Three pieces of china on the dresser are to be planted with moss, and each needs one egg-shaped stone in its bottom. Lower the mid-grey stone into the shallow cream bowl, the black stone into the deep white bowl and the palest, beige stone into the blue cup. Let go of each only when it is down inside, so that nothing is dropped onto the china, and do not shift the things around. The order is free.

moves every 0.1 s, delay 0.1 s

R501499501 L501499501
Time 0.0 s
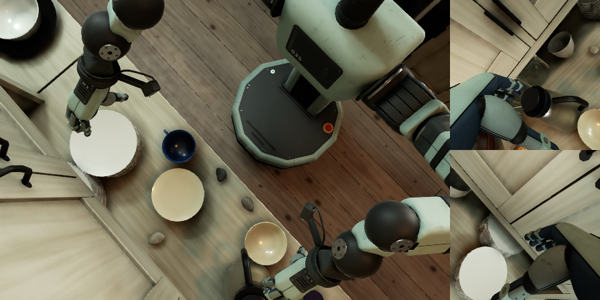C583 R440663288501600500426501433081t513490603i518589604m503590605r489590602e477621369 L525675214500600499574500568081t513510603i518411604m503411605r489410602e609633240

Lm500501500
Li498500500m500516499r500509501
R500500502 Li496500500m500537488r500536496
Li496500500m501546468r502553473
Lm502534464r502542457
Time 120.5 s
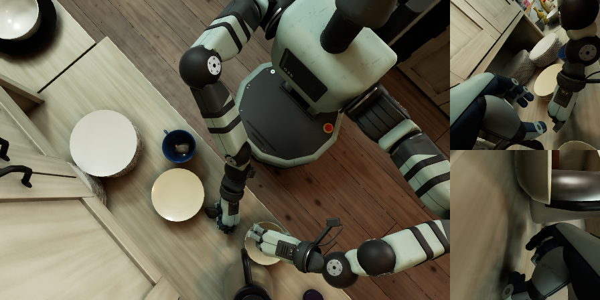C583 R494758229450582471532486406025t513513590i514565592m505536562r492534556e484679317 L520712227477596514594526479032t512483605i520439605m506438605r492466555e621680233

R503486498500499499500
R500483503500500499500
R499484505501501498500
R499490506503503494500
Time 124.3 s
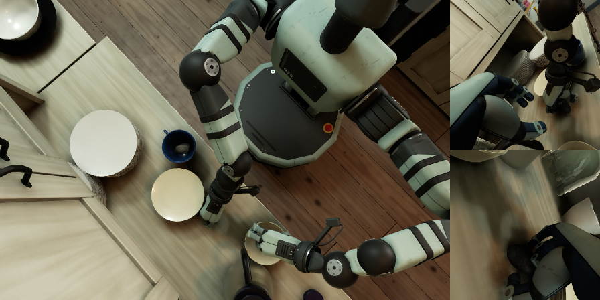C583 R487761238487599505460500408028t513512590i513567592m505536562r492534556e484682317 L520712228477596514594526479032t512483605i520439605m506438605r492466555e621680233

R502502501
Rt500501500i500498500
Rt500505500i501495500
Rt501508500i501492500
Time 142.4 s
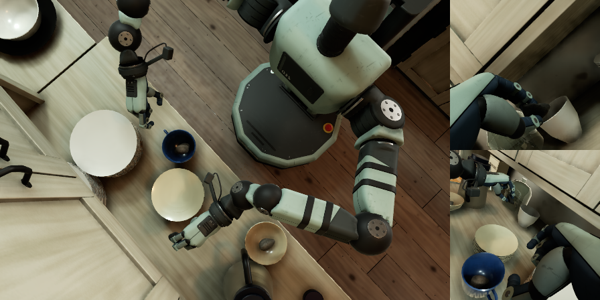C583 R455712299536589472471483406028t513511591i513568591m505536562r492534556e457690401 L467721223438569463548571552011t513474604i520451605m505450605r492464547e574690229

R502519500e500520498 L501519500e499521500
R502511500e500515497 L502511501e499517501
hold
hold
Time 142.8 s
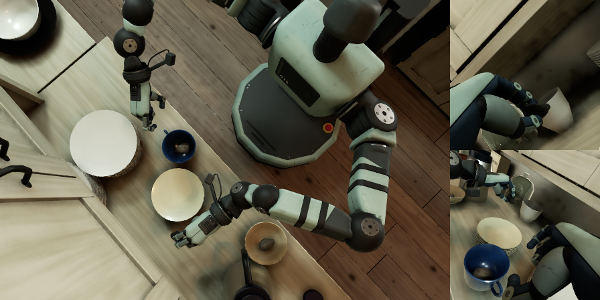C583 R455719299536589472470483406028t513511591i513568591m505536562r492534556e457699401 L467728223438569463548571552011t513474604i520451605m505450605r492464547e574700229

hold
Lt501483494i499508497m500507497
hold
L495499495500499500500
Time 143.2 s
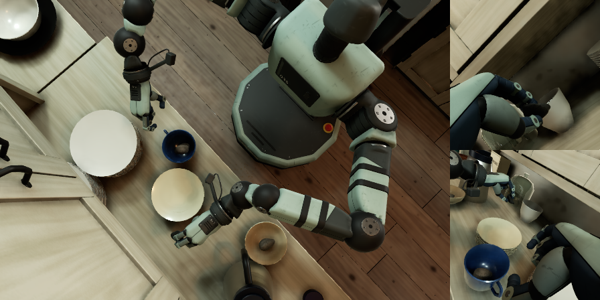C583 R455719299536589472471483406028t513511591i513568591m505536562r492534556e457699401 L467728223438569463548571552011t512474604i520451605m506450605r492464547e574699229

L484498485501498501500
L475497476502497501500
L470497471502496501500
L470497471501496501500
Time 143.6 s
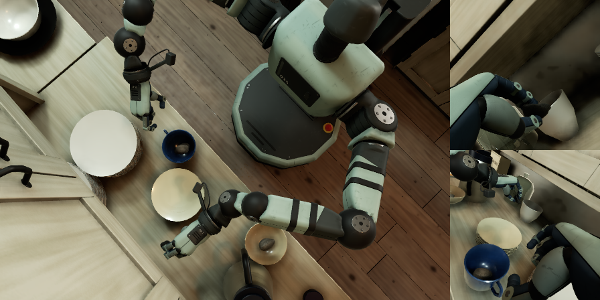C583 R455719299536589472470483406028t513511591i513568591m505536562r492534556e457699401 L459727216439570462546570555011t512474604i520451605m506450605r492464547e570699230

L471497472501496501500
L474497474501496501500e473511510
L479498477501498501500e477511509
L483500479502499501500
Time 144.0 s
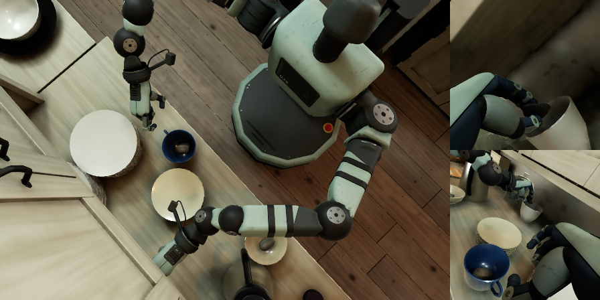C583 R455719299536589472470483406028t513511591i513568591m505536562r492534556e457699401 L446727204441570460542569559011t512474604i520451605m506450605r492464547e558702234

L484500479502499500500
L485500480501499500500
L487500482501499500500
L491500486501499500500
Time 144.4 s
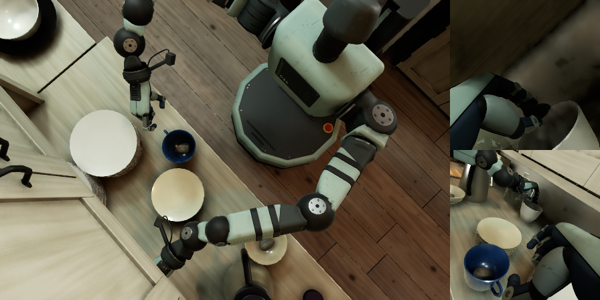C583 R455719299536589472470483406028t513511591i513568591m505536562r492534556e457699401 L438727195442571462542567561011t512474604i520451605m506450605r492464547e550705239

L496500494
Lt503484494
hold
hold
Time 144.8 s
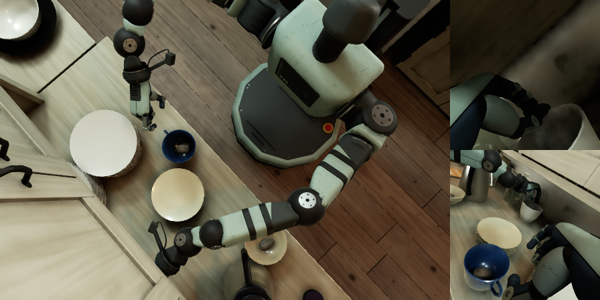C583 R455719299536589472471483406028t513511591i513568591m505536562r492534556e457699401 L436728193442572462541567562011t512474604i520451605m506450605r492464547e545707242

L502499500
hold
L498505498502503502500
L494513495505506503500
L492517494506507503500
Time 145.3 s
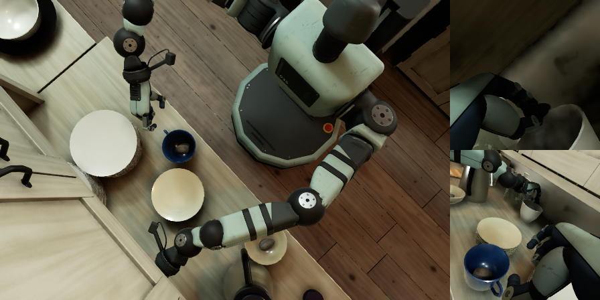C583 R455719299536589472471483406028t513511591i513568591m505536562r492534556e457699401 L435729192440572465542566562011t513474604i520451605m506450605r492464547e544710242

L491516494506507503500
L493513496504505503500
L496511498503503502500
L498511500
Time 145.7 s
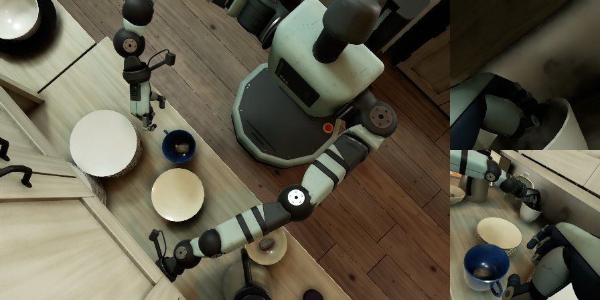C583 R455719299536589472470483406028t513511591i513568591m505536562r492534556e457699401 L431736190435572475545563564011t513474604i520451605m506450605r492464547e540716245

L500511500
L500511500
L501508500
L501508502
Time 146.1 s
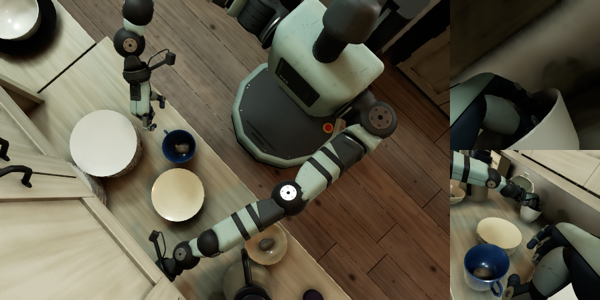C583 R455719299536589472471483406028t513511591i513568591m505536562r492534556e457699401 L429741190434572477545562564011t513474604i520451605m506450605r492464547e537720248

L502505501
L502503502
hold
hold
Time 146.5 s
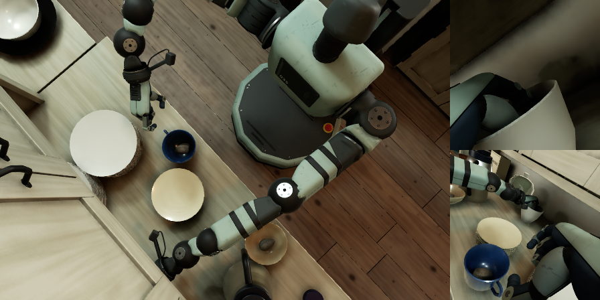C583 R455719299536589472471483406028t513511591i513568591m505536562r492534556e457699401 L429743190434572477545562564011t513474604i520451605m506450605r492464547e536722249

L503500501
hold
hold
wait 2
L504499500499500498500
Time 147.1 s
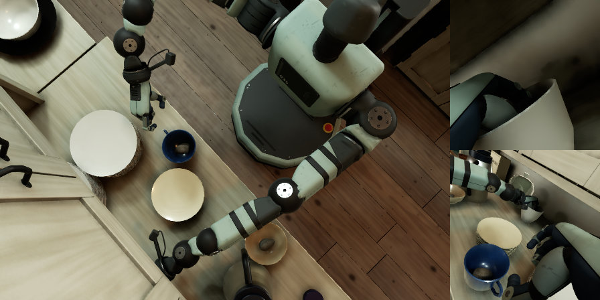C583 R455719299536589472471483406028t513511591i513568591m505536562r492534556e457699401 L429744190434572477545562564011t513474604i520451605m506450605r492464547e536722249

L506500499499499496500
L506500499499498496500
L506500499499498496500
L506500499499498496500
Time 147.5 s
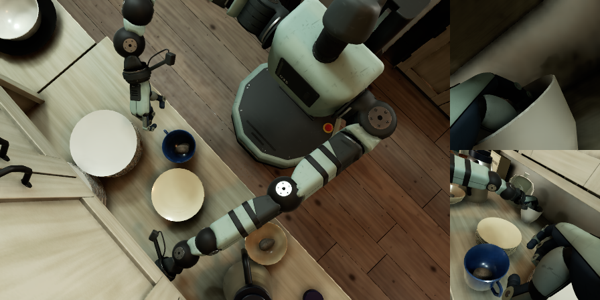C583 R455719299536589472470483406028t513511591i513568591m505536562r492534556e457699401 L430744189439575475548560564011t513474604i520451605m506450605r492464547e535721250

L506501500499498497500
L505501500499499498500
L505502499499499498500
L505503501499499497500
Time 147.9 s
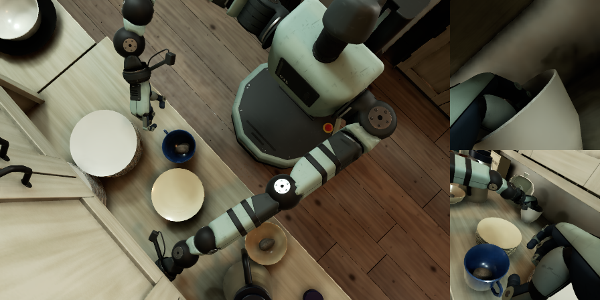C583 R455719299536589472471483406028t513511591i513568591m505536562r492534556e457699401 L431745188443577472549559564011t513474604i520451605m506450605r492464547e534721252

L505502501
L505500500500499499500
hold
hold
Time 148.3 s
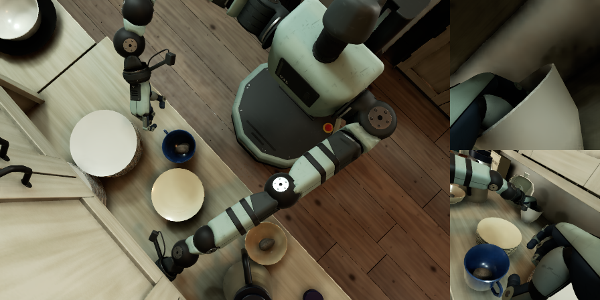C583 R455719299536589472471483406028t513511591i513568591m505536562r492534556e457699401 L432746188445579471550558565011t513474604i520451605m506450605r492464547e533721252

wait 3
L503500501499500500500
L503500501498500499500
L503501501497500499500
L503501500
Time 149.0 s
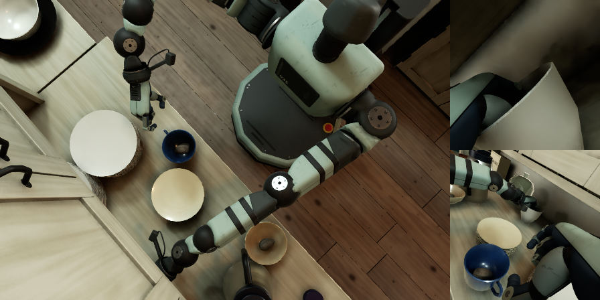C583 R455719299536589472471483406028t513511591i513568591m505536562r492534556e457699401 L432747188446579470550559563011t513474604i520451605m506450605r492464547e533722253

L504500499498500500500
L503501501498500499500
L504500500498500499500
L504501501498500500500
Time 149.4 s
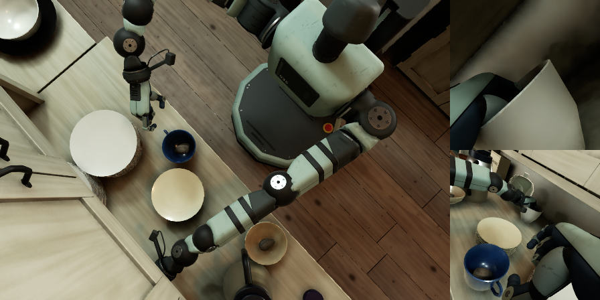C583 R455719299536589472471483406028t513511591i513568591m505536562r492534556e457699401 L432747187447578468551560562011t513474604i520451605m506450605r492464547e532723254

hold
hold
hold
hold
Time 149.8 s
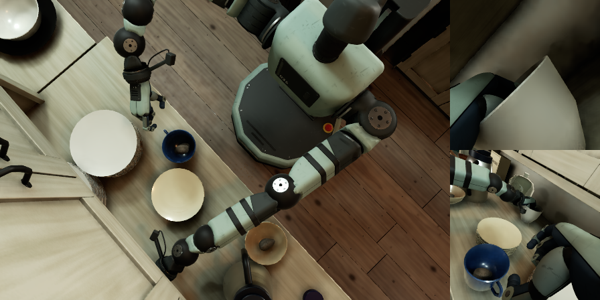C583 R455719299536589472471483406028t513511591i513568591m505536562r492534556e457699401 L432748187447578467551561561011t513474604i520451605m506450605r492464547e534722251

hold
hold
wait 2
Lt502492498i499504499m499504498
L503499501t500501500i500501500m500501500
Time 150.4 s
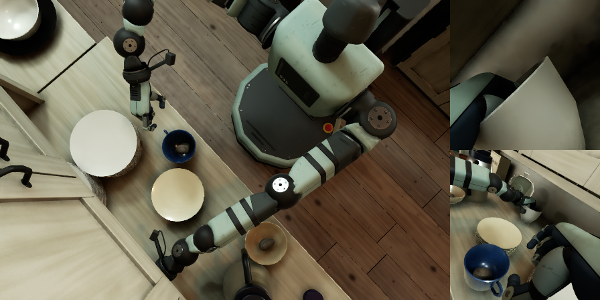C583 R455719299536589472471483406028t513511591i513568591m505536562r492534556e457699401 L432748187447578467551561561011t513474604i520451605m506450605r492464547e534722251

Li500499500m500499500
hold
Lt500500499i500498500m500498500
Lt500501500i500498500
